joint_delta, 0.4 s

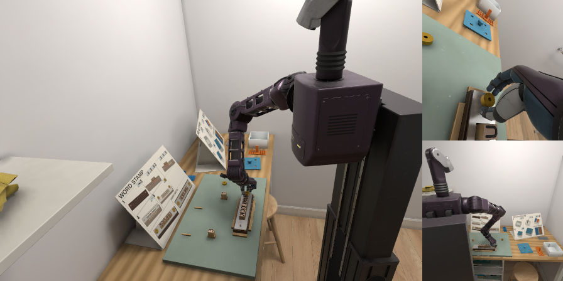R joints 55 48 -124 97 -120 75 18, 243 -315 67, 0 0 -100, -62 -79 0, 29, tips 12 19 104, 20 60 105, 5 60 105, -8 34 55, -18 33 50. Torso joints 887. Base. Camera 324 617 835, 6 -89 -45, -99 -1 -11

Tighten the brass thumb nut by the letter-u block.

R500496495505485503496495t500505500i500496500m500495500r500500500l500500499 B500500500
